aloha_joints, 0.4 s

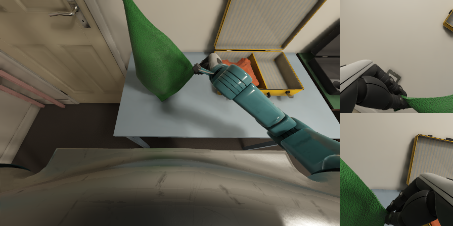R joints 37 32 -47 132 0 -89 93, 497 -115 187, 41 41 -82, 86 -48 19, 0, tips 15 36 126, 21 51 126, 5 45 124. L joints 120 41 -83 127 52 -88 70, 509 125 440, 49 9 -87, -86 21 -46, 0, tips 16 -40 126, 23 -54 127, 4 -49 126. Torso joints 301. Base. Head 1 66. Camera 130 1 553, 41 0 -91, 1 -100 0
[2.088, 0.719, -1.440, 2.212, 0.904, -1.542, 1.220, 0.00, 0.016, -0.040, 0.126, 0.023, -0.054, 0.127, 0.004, -0.049, 0.126, 0.641, 0.560, -0.820, 2.307, -0.008, -1.549, 1.632, 0.00, 0.015, 0.036, 0.126, 0.021, 0.051, 0.126, 0.005, 0.045, 0.124, 0.301, 0.000, 0.000, 0.000, 0.011, 1.151]

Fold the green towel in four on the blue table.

[1.994, 0.873, -1.443, 2.254, 0.887, -1.357, 1.149, 0.00, 0.016, -0.060, 0.119, 0.020, -0.040, 0.121, 0.005, -0.043, 0.123, 0.735, 0.711, -0.762, 2.319, 0.240, -1.442, 1.431, 0.00, 0.017, 0.054, 0.119, 0.020, 0.038, 0.121, 0.005, 0.044, 0.123, 0.302, 0.000, 0.000, 0.000, 0.011, 1.151]
